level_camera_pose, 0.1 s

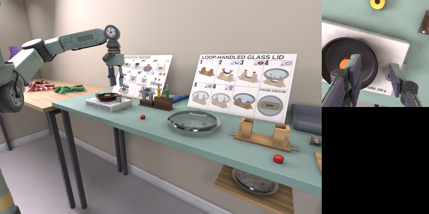R -238 146 886, 0 100 -1, 94 0 -35, 38. Base. Camera 274, 0 31 95, 100 2 0
R440536471500600499594500465038 B500500500

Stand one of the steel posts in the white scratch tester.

R445536472500600499598500481038
